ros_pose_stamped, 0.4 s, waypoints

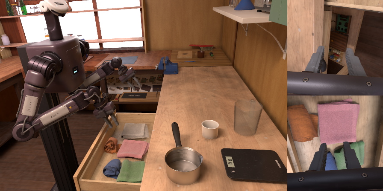R 351 -151 900, 40 -1 -92, 92 -1 40, 30. L 422 230 970, 57 0 -82, -82 1 -57, 40. Base. Camera 680 -1106 1514, -14 90 -42, 99 12 -7
right_pose: {position: {x: 0.3506, y: -0.1511, z: 0.9002}, orientation: {x: 0.695, y: 0.689, z: 0.144, w: 0.147}}
right_gripper: {position: 0.0300}
left_pose: {position: {x: 0.4220, y: 0.2299, z: 0.9696}, orientation: {x: -0.672, y: 0.677, z: -0.214, w: 0.213}}
left_gripper: {position: 0.0401}
base: {forward: 0.0000, left: 0.0000, turn_left: 0.000}

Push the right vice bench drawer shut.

right_pose: {position: {x: 0.3479, y: -0.1514, z: 0.9013}, orientation: {x: 0.695, y: 0.688, z: 0.145, w: 0.148}}
left_pose: {position: {x: 0.4190, y: 0.2298, z: 0.9710}, orientation: {x: -0.671, y: 0.677, z: -0.215, w: 0.214}}
base: {forward: -0.0681, left: 0.0117, turn_left: 0.000}
